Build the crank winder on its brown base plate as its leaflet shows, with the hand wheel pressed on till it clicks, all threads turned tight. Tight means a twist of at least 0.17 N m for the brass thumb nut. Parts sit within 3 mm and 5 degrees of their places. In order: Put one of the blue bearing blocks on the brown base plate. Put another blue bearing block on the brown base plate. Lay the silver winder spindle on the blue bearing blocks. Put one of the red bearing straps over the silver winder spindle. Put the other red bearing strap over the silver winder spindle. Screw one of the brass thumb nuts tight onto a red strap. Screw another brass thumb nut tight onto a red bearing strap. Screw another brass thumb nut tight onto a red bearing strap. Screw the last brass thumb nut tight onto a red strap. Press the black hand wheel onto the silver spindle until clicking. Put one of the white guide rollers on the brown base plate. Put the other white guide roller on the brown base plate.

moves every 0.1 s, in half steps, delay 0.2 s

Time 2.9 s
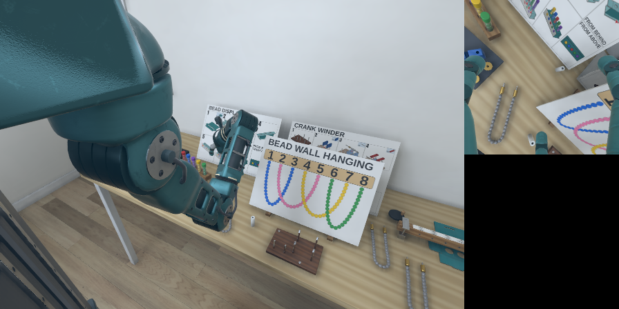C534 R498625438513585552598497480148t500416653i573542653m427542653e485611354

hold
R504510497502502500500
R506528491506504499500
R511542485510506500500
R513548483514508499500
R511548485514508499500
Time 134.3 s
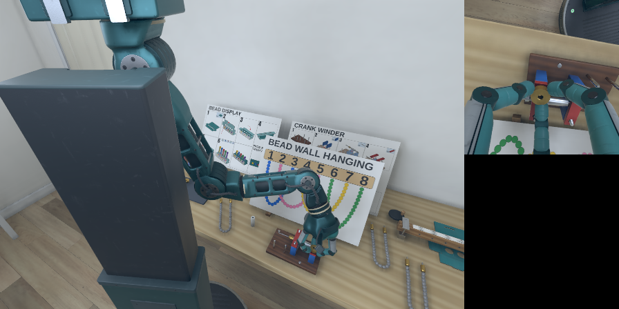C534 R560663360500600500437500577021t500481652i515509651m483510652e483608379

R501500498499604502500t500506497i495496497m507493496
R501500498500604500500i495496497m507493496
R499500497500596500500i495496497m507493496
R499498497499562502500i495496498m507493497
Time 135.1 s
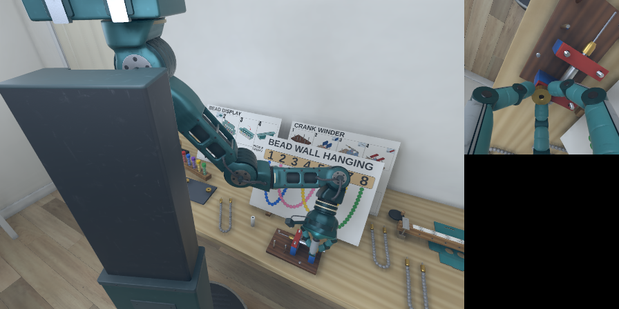C534 R560663360499600499550501587021t500481651i516509652m484509652e503597379

R499498497503490499500t500501499i499499499m502498499
R498498496501476498500t500499500i501500500m499500500
R499498497500440500500t500499500i501501500m499501500
R498500499500406500500t500498500i501501500m498501500
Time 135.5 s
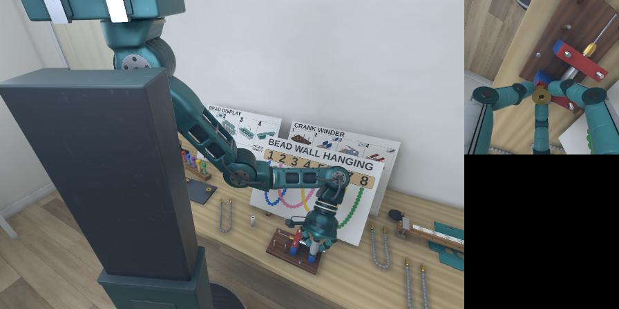C534 R560663360499600500548500588021t500481652i516509652m483510652e503597379

R498500499500386500500t500498500i501501500
R497500501501382498500m499501500
R499500502501384498500
R500500500501384498500t500501501i498499500m501499499
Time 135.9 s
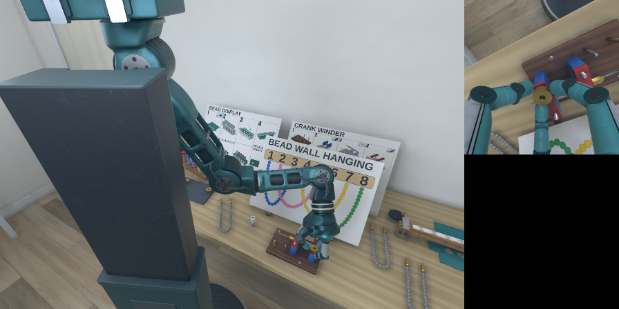C534 R560662359499600500482500598027t500479651i518511652m480511653e493603380

R501500498501386498500t500503501i496498500
R503498499499394497500
R503498499500436496500t500499500i496498500
R500500500502490497500i496498500
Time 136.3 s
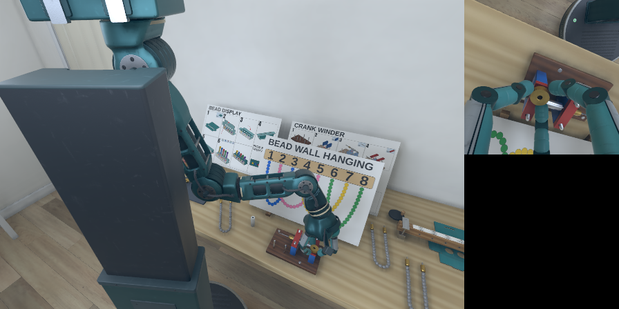C534 R560663359498600500421499562025t500479652i517510652m481511652e481608378

R499500502501548498500i498499500
R499500502500588500500t500505499i497498498m504498499
R503500502500608500500t500509498i493496496m508495497
R504500500500614500500t500511496i490494494m511494495
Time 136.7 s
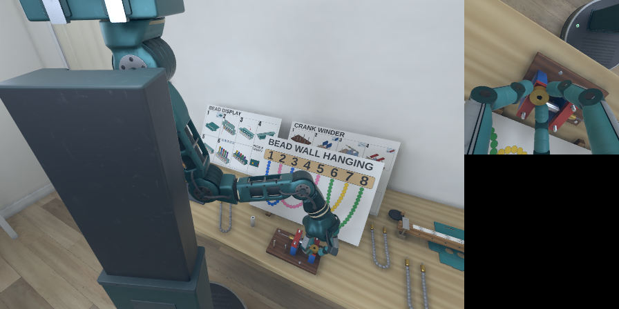C534 R559662359500600500418500558023t500479652i514508653m481511652e479609378

R503500499500616500500t500509496
R503498499500618500500t500507497m511494495
R504498500499618502500
R504498498499612502500t500506498i491495496m510495496
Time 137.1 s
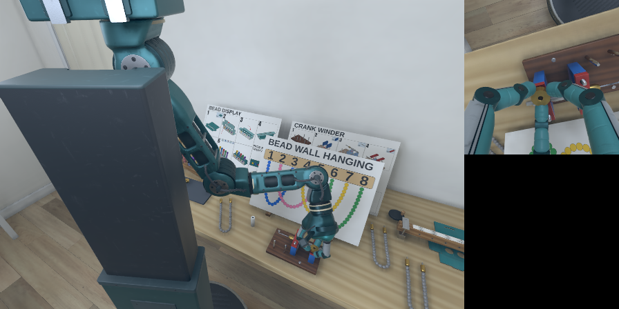C534 R559663359500600501486499599020t500483652i513508652m482511652e489605379

R504498498499572502500t500503499i496498498m504498498
R503498495499518502500t500500499i500500499m499500500
R502498497500458500500t500499500i501500500m499501500
R502500497501412498500t500498500m498501500
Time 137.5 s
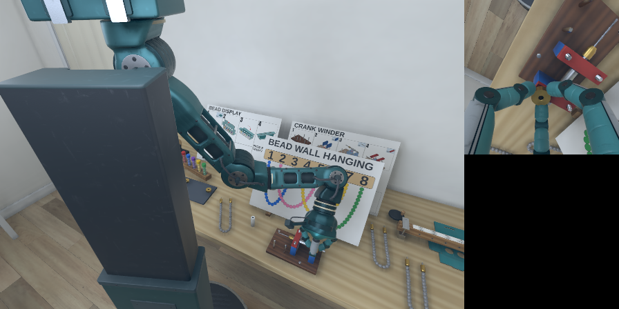C534 R560663360500600500546500589021t500482652i515508652m482511652e502598379

R500500500500390500500t500497500i500500499m497502500
R498500499498384499500t500497500i501500499
R500500500498384499500m499500500
R498500499500384500500t500501500i499499500
